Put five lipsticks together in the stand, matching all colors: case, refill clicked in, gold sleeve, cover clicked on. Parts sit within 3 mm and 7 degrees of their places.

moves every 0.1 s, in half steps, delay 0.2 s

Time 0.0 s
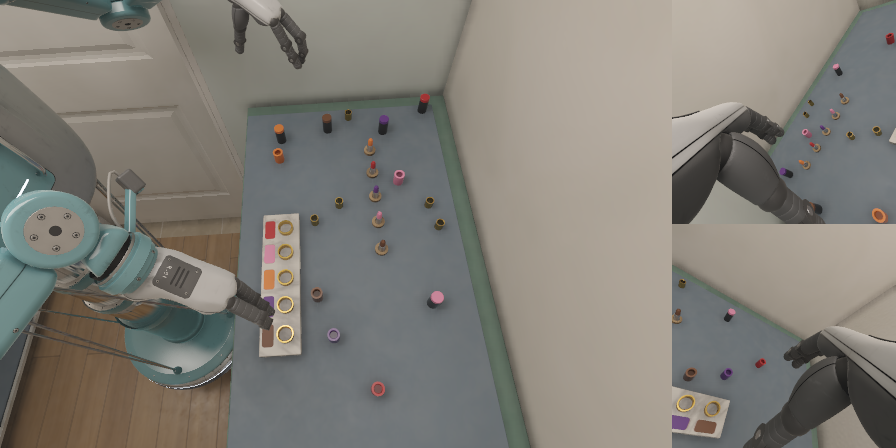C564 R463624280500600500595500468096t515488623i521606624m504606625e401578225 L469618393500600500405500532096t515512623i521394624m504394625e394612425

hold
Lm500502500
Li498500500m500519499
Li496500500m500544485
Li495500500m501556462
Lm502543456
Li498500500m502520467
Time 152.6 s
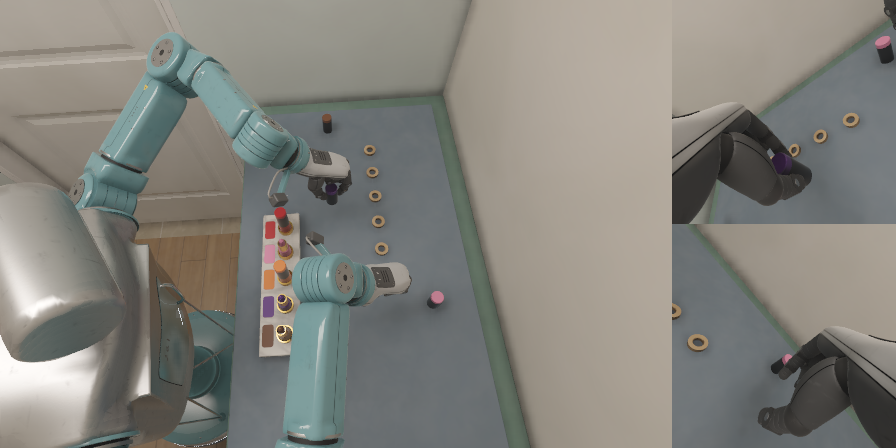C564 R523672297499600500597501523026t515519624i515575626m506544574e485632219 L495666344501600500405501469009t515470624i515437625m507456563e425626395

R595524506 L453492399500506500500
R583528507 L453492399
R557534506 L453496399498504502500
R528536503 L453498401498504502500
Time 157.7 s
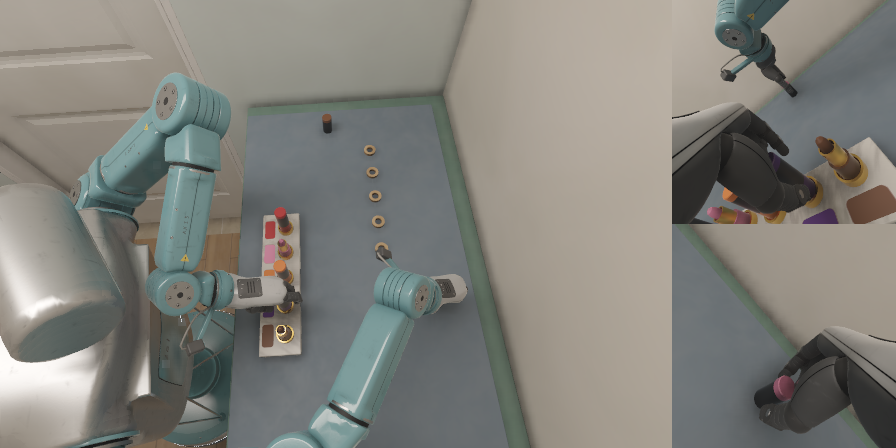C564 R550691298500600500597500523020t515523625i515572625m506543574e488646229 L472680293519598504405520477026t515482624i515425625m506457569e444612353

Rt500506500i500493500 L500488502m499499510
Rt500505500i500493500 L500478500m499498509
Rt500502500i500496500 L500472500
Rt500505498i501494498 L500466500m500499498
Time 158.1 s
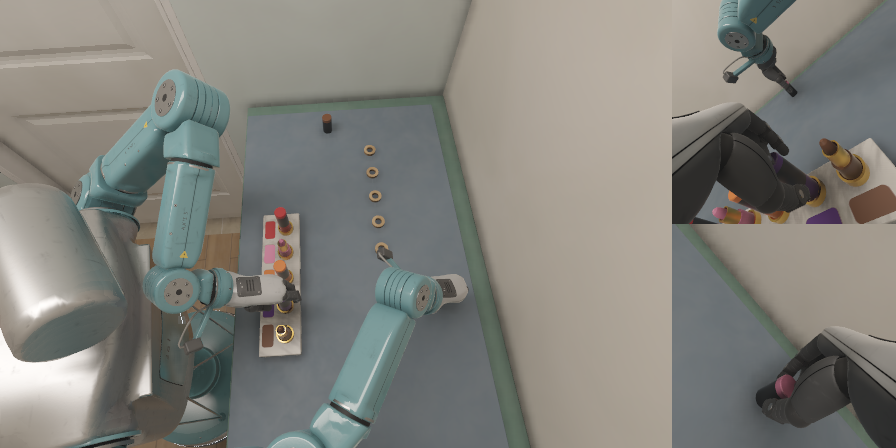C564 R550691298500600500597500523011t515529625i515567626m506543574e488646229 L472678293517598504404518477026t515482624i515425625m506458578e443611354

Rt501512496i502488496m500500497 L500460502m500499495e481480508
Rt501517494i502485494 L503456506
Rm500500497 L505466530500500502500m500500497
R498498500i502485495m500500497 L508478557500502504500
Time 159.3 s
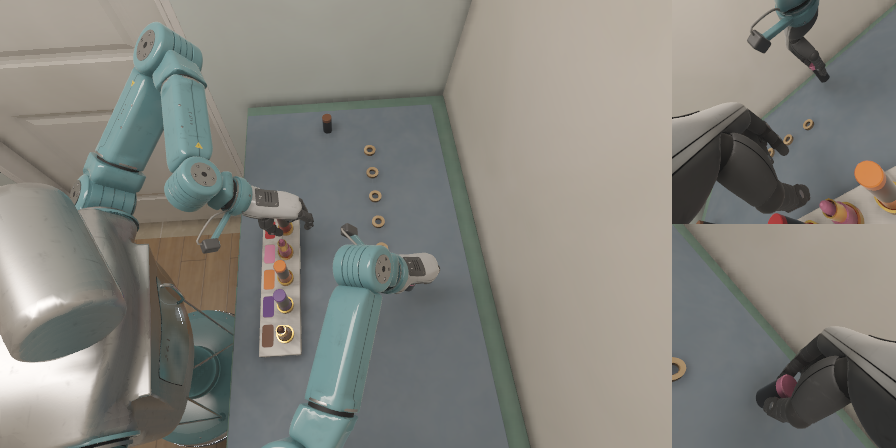C564 R532676304501600500597499523009t515531624i515565625m507544566e486637228 L478666330512599502402512482026t515482624i515425625m507457574e423618391

R397470536 L518506609500504504500
R395472536m500501499 L518508609500504504500e438544539
R395476536 L518510609500504504500e443538530
R395478536 L516510609500504504500
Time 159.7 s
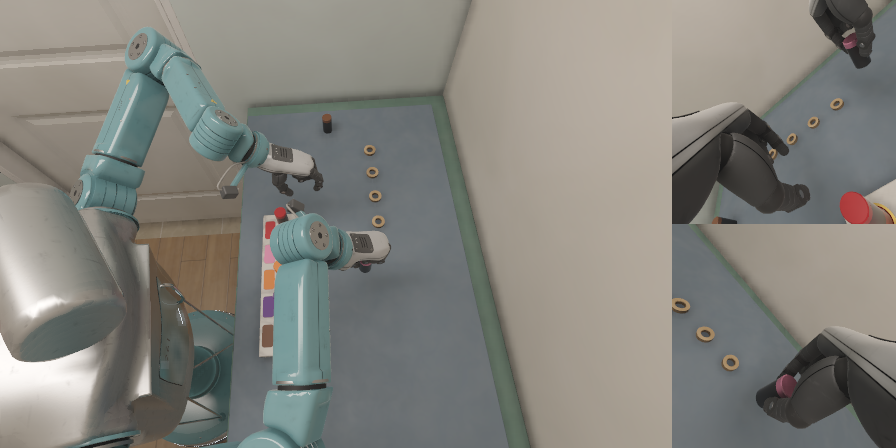C564 R510669312501600500597499523009t515531624i515565625m507544563e484630232 L482667353509600501402509485026t515482624i515425625m507457574e409630405

R395480536 L516510609498504504500
R395484536 L518512609500504504500
R401488533e461460549 L518514607500504504500
R411496530e452446538 L518514607500506504500
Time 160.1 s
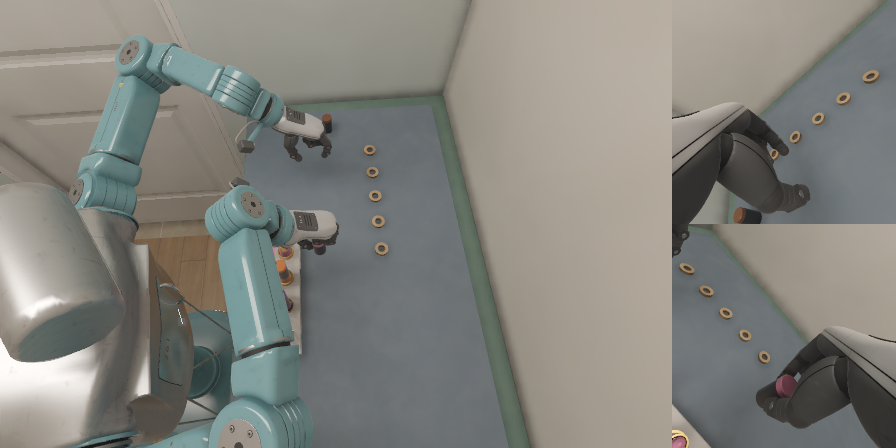C564 R488664320500600500597500523009t515531624i515565625m507545563e479624241 L485670377505600500401505488026t515482624i515425625m507457574e398639411

R436508521e458454525 L518518607500506504500
R463518512e478480517 L518520607500504504500
R486516504 L517526601500504504500
L516530589
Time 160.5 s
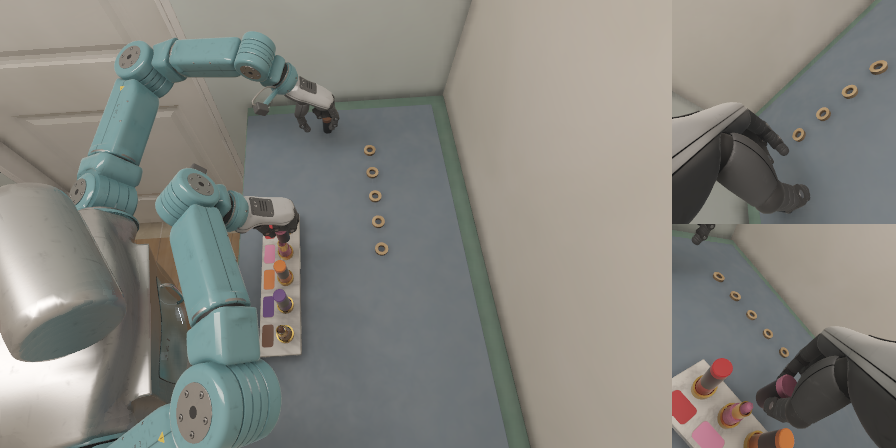C564 R471665325500600500597500523009t515531624i515565625m507545563e471615249 L489673400502600500400502492026t515482624i515425625m507457574e395643412

L511534561502502502500e508502501
L506534534
R500500500 L502522514
hold
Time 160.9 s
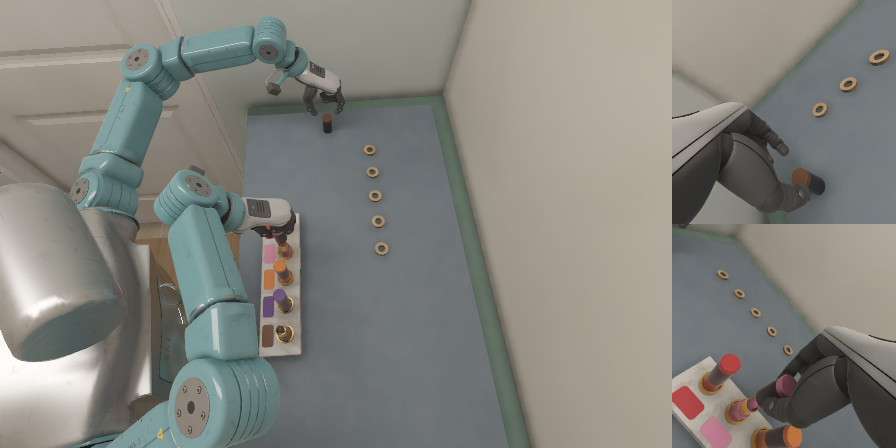C564 R470666325500600500597500523009t515531624i515565625m507545563e470615250 L492680416500600500400500494026t515482624i515425625m507457574e397645412

hold
hold
R498506500 L502508500
R496514500 L502518500
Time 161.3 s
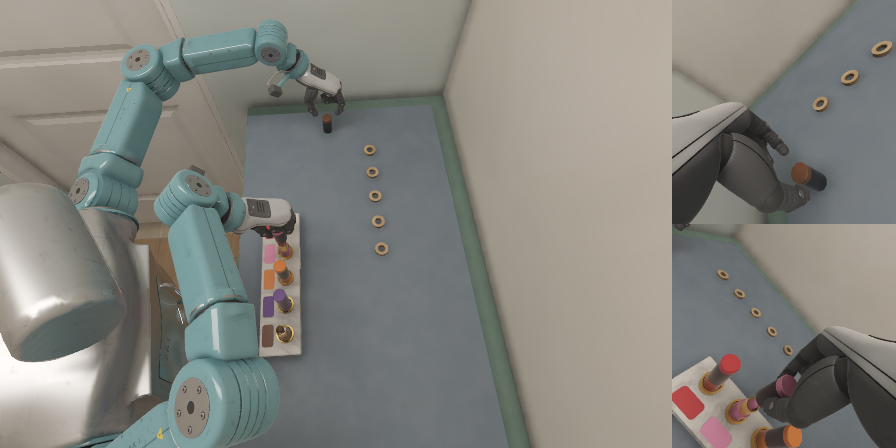C564 R470666325500600500597500523009t515531624i515565625m507545563e470615250 L492682417500600500400500494026t515482624i515425625m507457574e397645412

R496518500 L502528500
R498520500 L500530500t500498500i500503500
R500518500 L500528500i500502500
R500514500 L500524500t501493499i501507499m500500499
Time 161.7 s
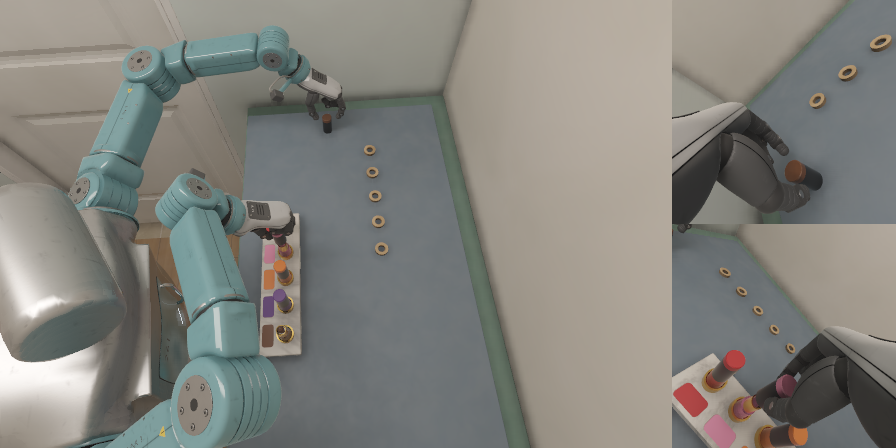C564 R469669325500600500597500523009t515531624i515565625m507545563e470615251 L492686417500600500400500494026t515482624i515425625m507457574e397646412

R500510500 L500516500t500497500i500502500m499500500
R500510500 L500512500t500495499i500505499
R500510500 Lt500501501i500499501m500500501
R500510500 Lt500498500i500503500
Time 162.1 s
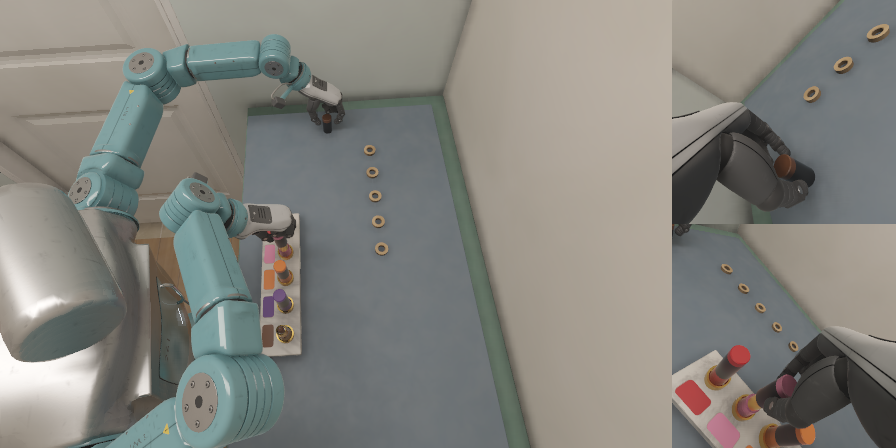C564 R469672325500600500597500523009t515531624i515565625m507545563e471617251 L492691417500600500400500494019t515477624i516429625m506457574e397648413

Lt500502501i500498501
Lt500501500
hold
hold
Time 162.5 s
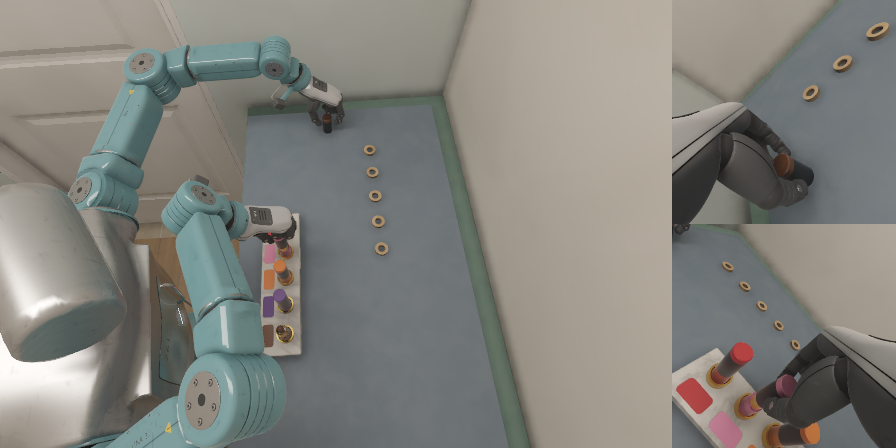C564 R469673325500600500597500523009t515531624i515565625m507545563e471617251 L492691417500600500400500494020t515478624i516429626m506457574e397648413

hold
R500508500
R500516500
R500520500
R500518500t502512497i502488497
R500512500t501504499i501496499
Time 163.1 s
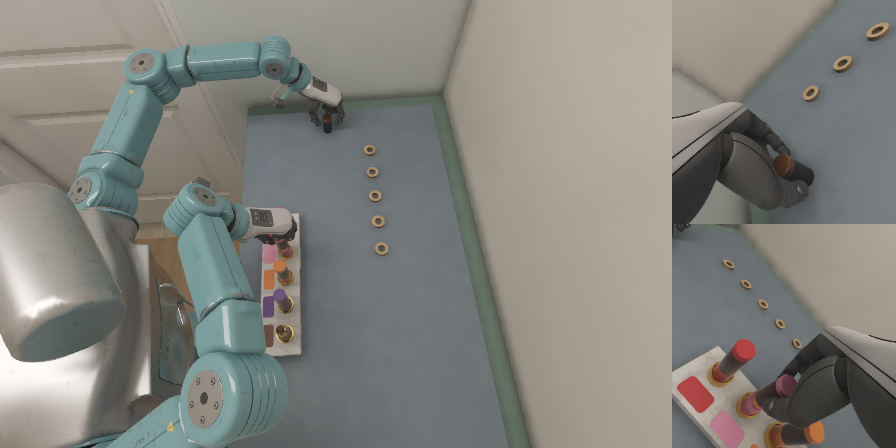C564 R469676325500600500597500523009t515531624i515565625m507545563e472618252 L492691417500600500400500494020t515478624i516429626m506457574e397648413

R500508500t500499500i500501500
Rt500499500i500501500
R500500500500500498500t500498500i500502500
R496498504503500490500t500498500i500502500
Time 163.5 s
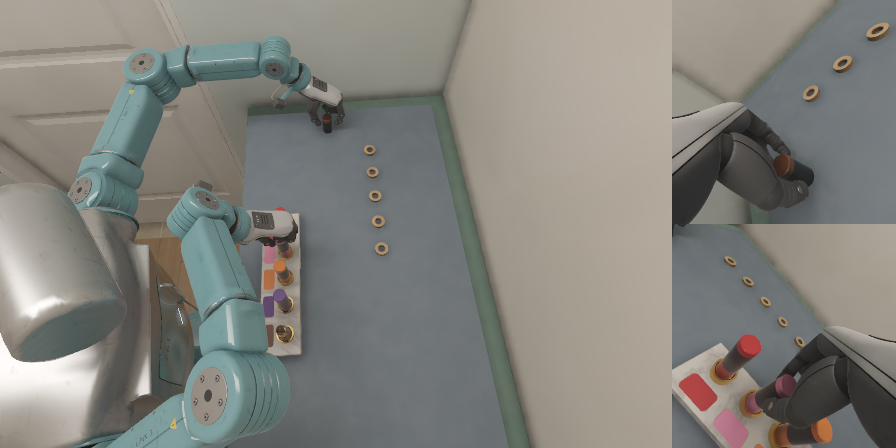C564 R469678325500600500597500523012t515529624i515566625m507545563e472619252 L492691417500600500400500494020t515478624i516429626m506457574e397648413

R495500509506500479500t500493500i500506500m500500502
R495504511506500477500t500490500i500508500m500499506
R495508509504500481500i500506500e490502519
R496514504503500490500m500500506e504518514
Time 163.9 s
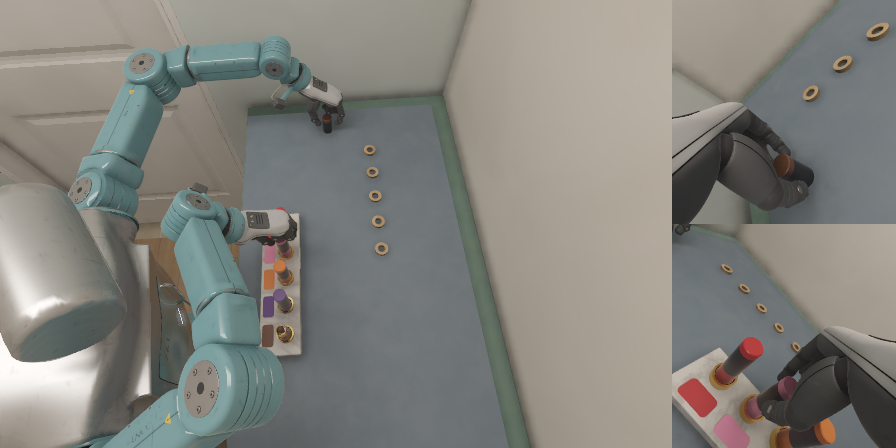C564 R469678327510599502597490523018t515525624i515571625m507545564e470618254 L492691417500600500400500494020t515478624i516429626m506457574e397648413

R498520500m500500506e511528511
R500522500e511524507
R500526500m500499505e511528509
R500530500e515530504
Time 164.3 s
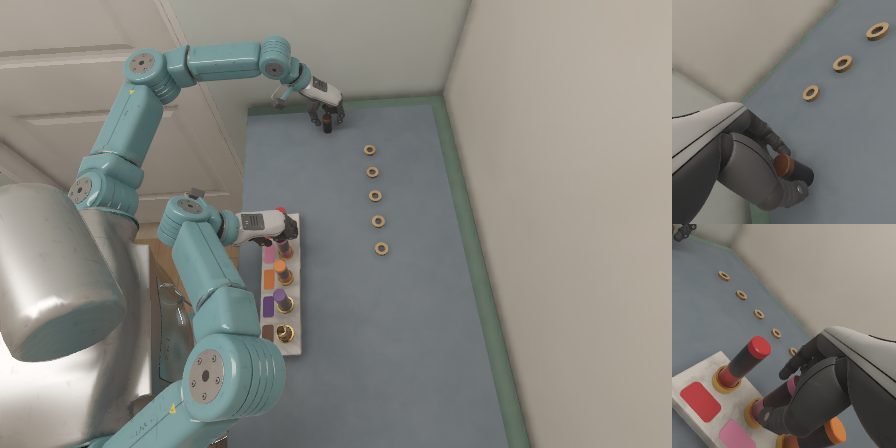C564 R469680328517598504596483523026t515519624i515575625m507544569e470621257 L492691417500600500400500494020t515478624i516429626m506457574e397648413

R500530498m499499506e511528507
R500532498m499499507e509522505
Rm499499508e506516503
hold
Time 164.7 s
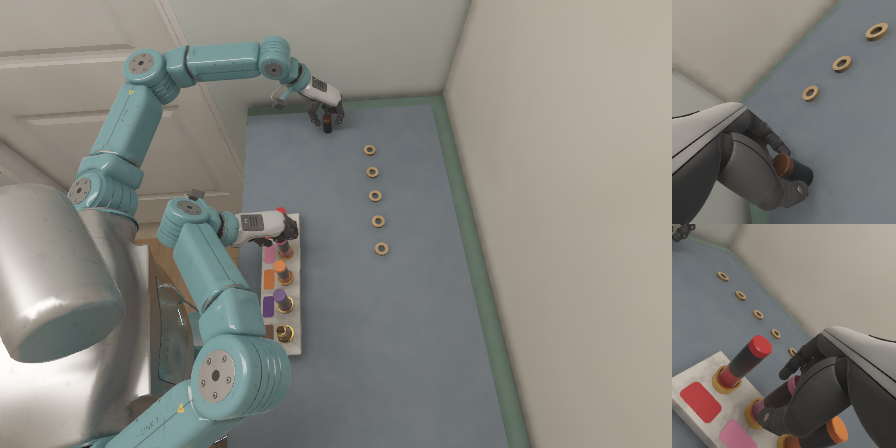C564 R469680328518598505596481522026t515518624i515575625m506543569e472624257 L492691417500600500400500494020t515478624i516429626m506457574e397648413

Rm500499509
R500528500m500500510 L502502502t500498500i499504499
R500516500 Lt500495500i499507499
R500502500 L502504504
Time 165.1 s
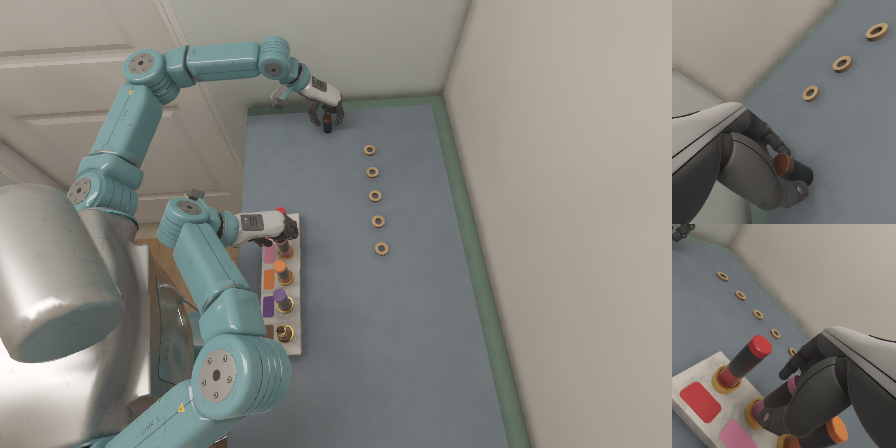C564 R469680328518598505596481522026t515518624i515575625m506543569e472624257 L492691417500600500400500494020t515478624i516429626m506457574e397648413

R502488500m500501510 Lt500496500
R502480500m500502509 Lt500497500i500504500
R502472500m500502506 Lt500497500
R502466500500500500500m499500500e491476491 L498496498t500501500i500499500
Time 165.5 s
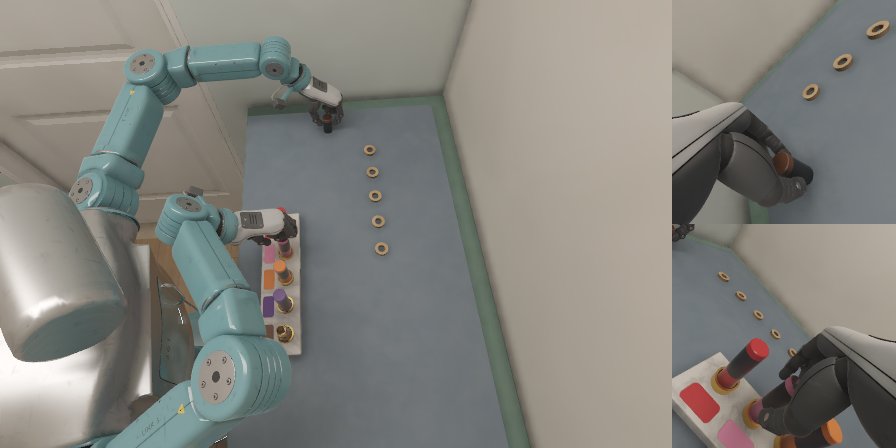C564 R469678328516599504596483523026t515518624i515575625m506542578e472623257 L492691417500600500400500494012t515473624i515435625m507457574e397649413

R502458500m500500497e483462488 L496480486t500495499i501504499m500500499
R506452497m500499496e484462484 L497460470t501489497i502510497m500500497
R525456493500498502500 L494452442t501485496i502515496
R551464488498494504500m500499498 L489452419m500500497
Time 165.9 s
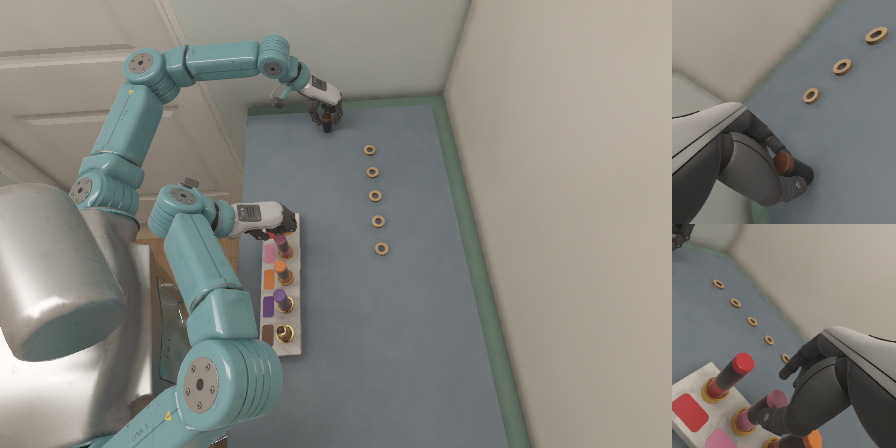C564 R470669328517599504596483523026t515518624i515575625m506543578e469616254 L492687414500600500400500494010t515472624i516436625m507457573e396647413

R578474481497494506500m500500498 L487460405t501486496i502514495m500500497
R594480475497492506500e521506470 L487464401t501485496m500500497e506476495
R602484475499492506500e534520444 L487468399m500500497
R604488474499490508500m500501499e534528448 L487470397i502513496m500500497
